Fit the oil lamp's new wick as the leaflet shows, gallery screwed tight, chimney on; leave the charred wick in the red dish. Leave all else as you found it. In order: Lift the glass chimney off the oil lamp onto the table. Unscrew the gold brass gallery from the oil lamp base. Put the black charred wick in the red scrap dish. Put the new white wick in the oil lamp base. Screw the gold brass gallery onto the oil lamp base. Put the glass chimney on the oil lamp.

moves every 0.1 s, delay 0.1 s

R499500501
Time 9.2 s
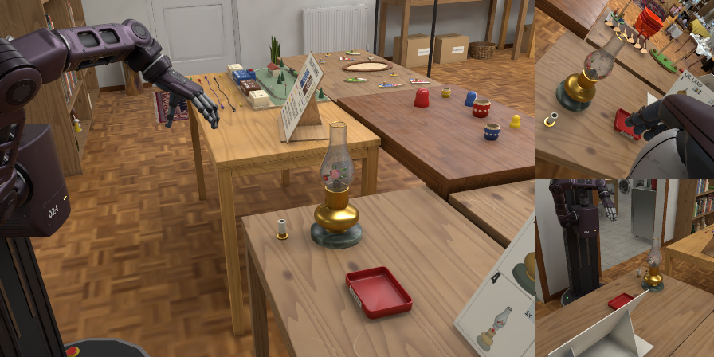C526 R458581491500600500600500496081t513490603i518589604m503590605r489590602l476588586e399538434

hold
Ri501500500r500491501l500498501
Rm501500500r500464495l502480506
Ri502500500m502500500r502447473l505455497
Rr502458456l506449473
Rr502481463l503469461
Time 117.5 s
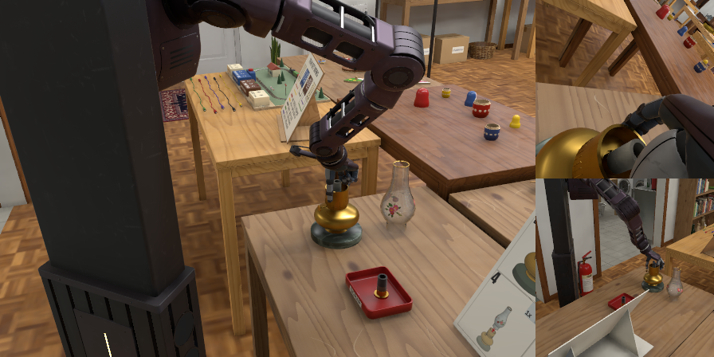C526 R538637514500600500548500588064t513501605i520578606m506577606r491534555l482533548e555545457

R499499500500440500500l500500501
R498499500500439500500
R499499500500440500500
R500499500500440500500e496508508
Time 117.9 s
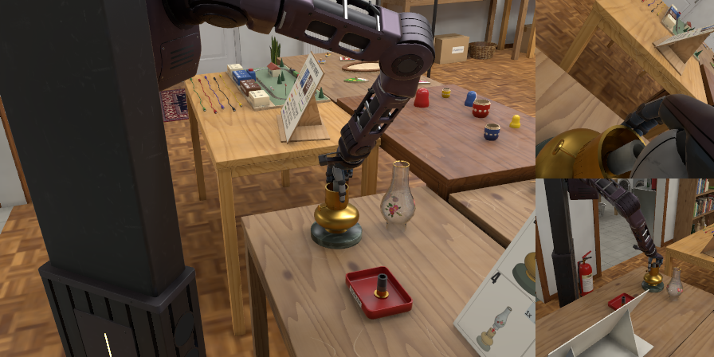C526 R538637514500600500469500595064t513501605i520578606m506577606r491534555l482533549e558539455

R500499499500440500500
R499500499499439500500
R498500501499439500500
R498500502500440500500
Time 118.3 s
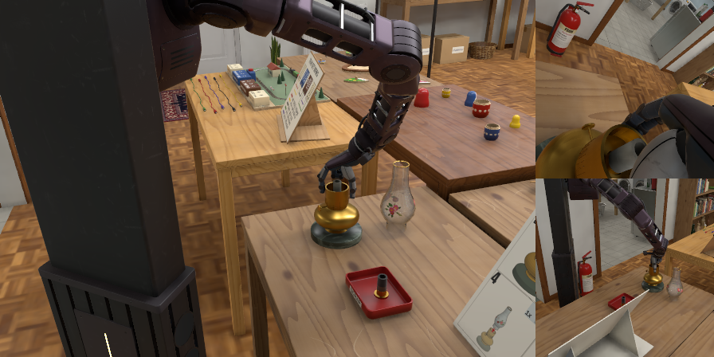C526 R539637514500600500409500541064t513501605i520578606m506577606r491534555l482533549e555543462

R498499502500440500500
R498499501500439500500
R498499500499440499500
R498500500499439499500
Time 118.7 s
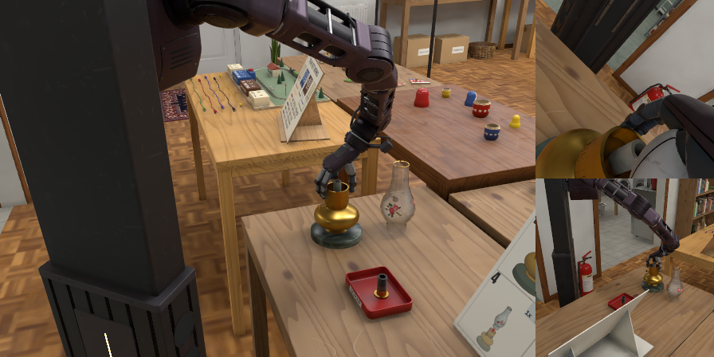C526 R539637514500600501408500461064t513501605i520578606m506577606r491534555l482533549e547547479

R498500501500439499500
R498500501500440500500
R498499500500439500500
R498500500500439499500e493486518
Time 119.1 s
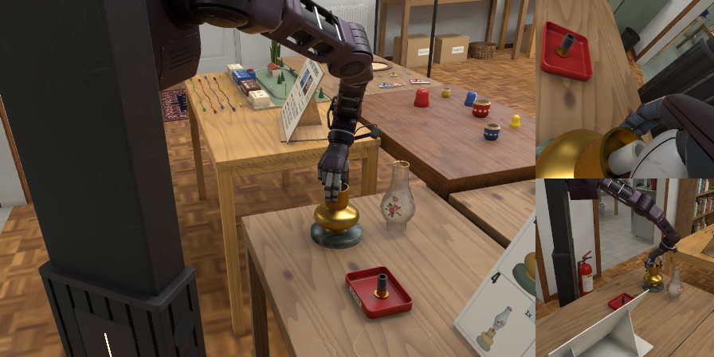C526 R539637514500600500466500406064t513501605i520578606m506577606r491534555l482533549e539547490

R497500500500439499500
R497500500500440499500
R498499499500440500500
R498499499500444500500
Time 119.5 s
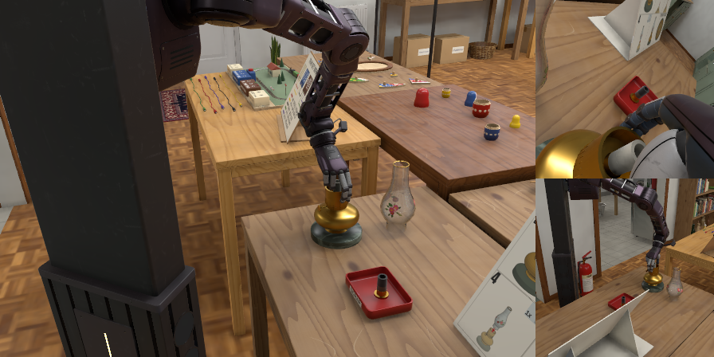C526 R539637514500600500547500412064t513501605i520578606m506577606r491534555l482533549e537541496

R498499499500463500500
R498500500500485500500
hold
hold
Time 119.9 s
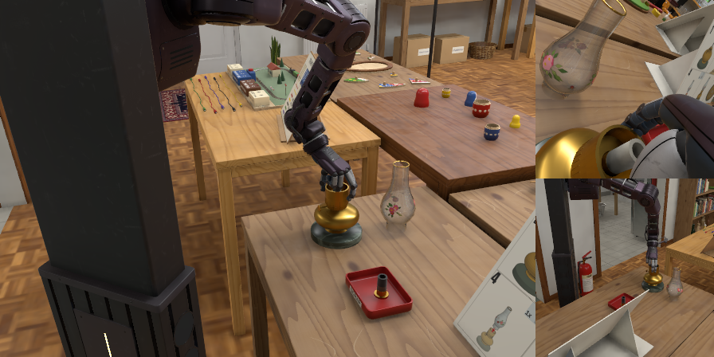C526 R539637514500600500580500440064t513501605i520578606m506577606r491534555l482533549e537537498

R499499500
hold
Rt499504500i500496500m500496500l501499501
hold
Ri500496500m500495500
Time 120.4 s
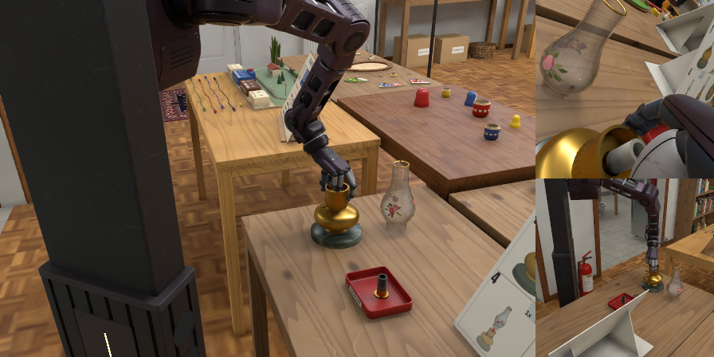C526 R539637514500600500580500440060t513503605i520575606m505575606r491534555l482533550e537537498

Rt500504500i500496500m500495500
Ri500496500m500495500
Rt500499500i500496500m500500499
Rt500506500i500498500m500497499
Rt501518499i499493500m500491498r500500498l500500498
Rt502530495i499487499m500486497
Rt502531495i499486499m500485497r500500497l501500498
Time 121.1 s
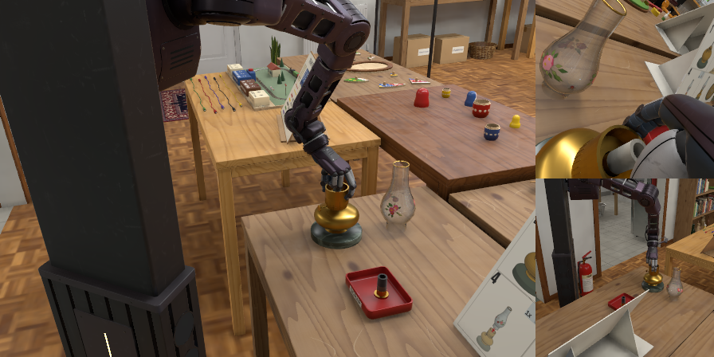C526 R539637514500600500580500440052t513506605i520571606m505571605r492534554l482533549e537537498

R499499500500503500500t502531494i498484498m500484497l501500498
R500499500500522499500r500500498
R500500500500544499500r500500498l500500498
R499500500500557500500m499484496r500500498l500500498
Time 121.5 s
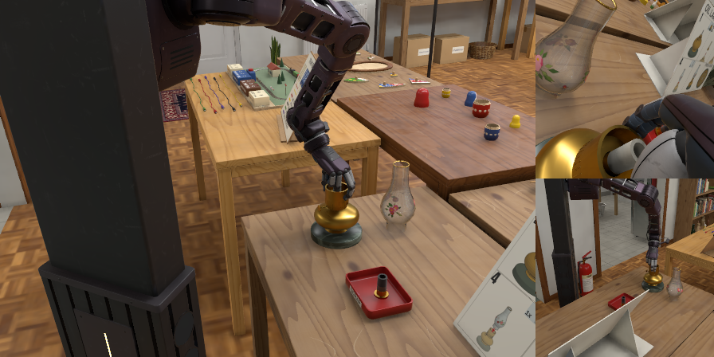C526 R539637514500600500568500426051t511507605i520570605m505570605r492533552l483533547e537538498

R499499500500560500500
R499499499500560500500t505531493r500500498l500501498
R499499499500560500500
R499499499500559500500
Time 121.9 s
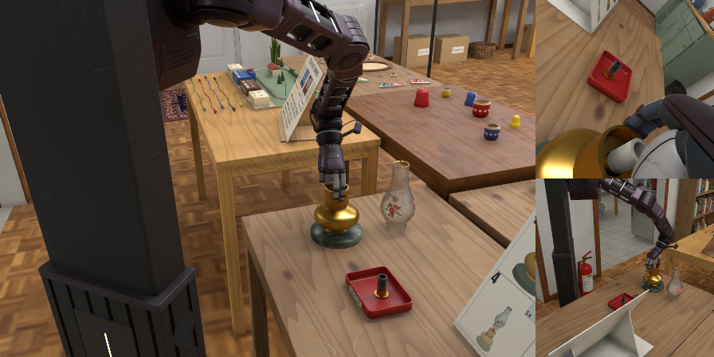C526 R538637514500600500492500400050t512507605i520571605m504570605r492533550l482533545e537544494

R500499500500559500500r500501499l500501499
R500499499500560500500
R500499499500560500500
R500499499500560500500
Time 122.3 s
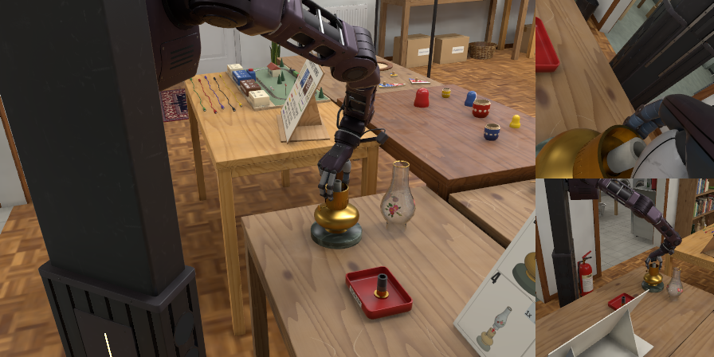C526 R538638514500600500422500437050t512507604i520571605m504570605r492534548l482534543e540548487

R500499499500560500500t503531494m501484496r500501499l500501499
R500499499501561500500
R500499499501561500500
R500499499500560500500
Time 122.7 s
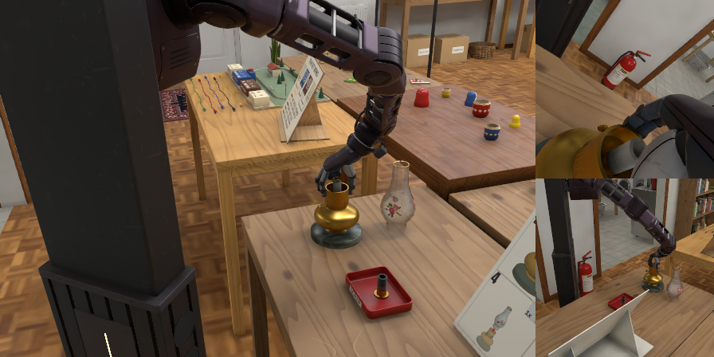C526 R538638514500600500401500514050t512508605i520571605m505570605r492535547l482535543e550547472

R500498498500557500500r499501499
R500498498500543500500
R500498498501526500500
R499498499501517500500
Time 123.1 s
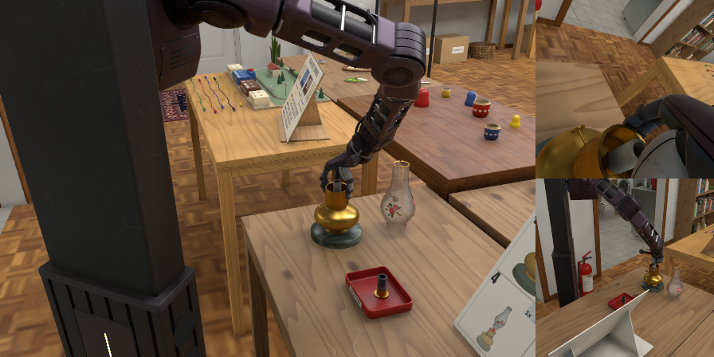C526 R538638514500600499431500573050t511508604i520571605m505571605r491536547l482535543e556543457

R499498499501515500500
R500498499500515500500
R500498499500515499500
R500498499500515499500t507529494i497483498m499482496
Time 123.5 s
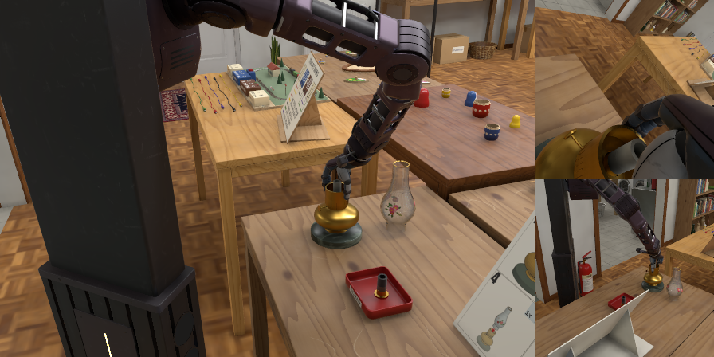C526 R538638514499600500448500585050t509508604i521571605m506571605r491536547l482535542e557542455

R500498499500515499500
R500499499500512500500
R500499499500508500500t509529494
R500498499500506499500
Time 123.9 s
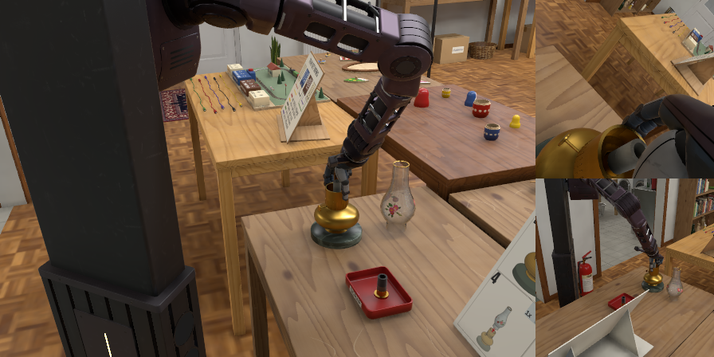C526 R538638514500600500463500593050t509508604i521571605m506571605r491536547l482535542e557540456

R500498499500505499500t511530494
R500499499500506499500
R500499499500506500500
R499498499500506500500
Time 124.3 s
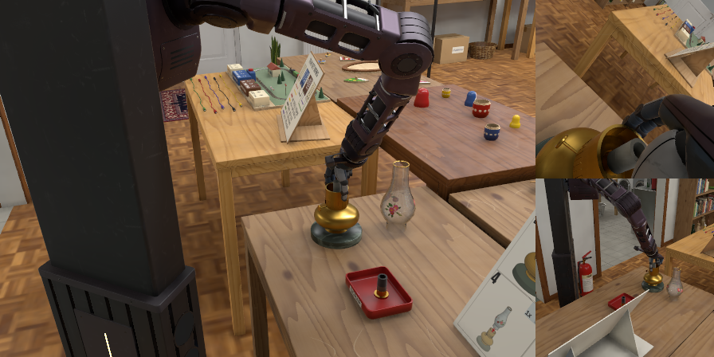C526 R539638514500600500468500595050t510508604i521571605m506571605r491536547l482535542e558539456

R499499499500506500500
R499499499500506499500
R499499500500499500500t511530493m499483496
hold
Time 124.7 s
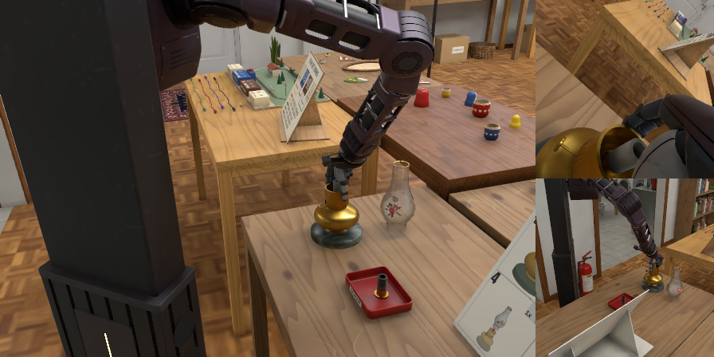C526 R539638514500600500475500597050t509508604i521571605m506571605r491536547l482535542e558539457

R499499499
hold
Rt511530493i496483497
R498499499500504500500
R498499499500513500500
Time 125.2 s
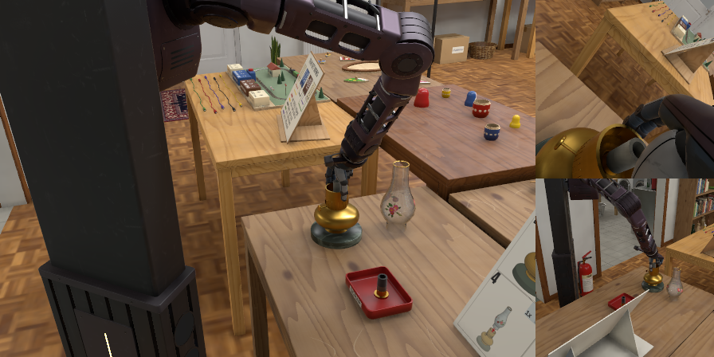C526 R539638514499600500471500596050t511508604i520571605m505570605r491536547l482535542e558539456

R499499499500517500500
R499499499499513500500t514531493
hold
Rt518531493
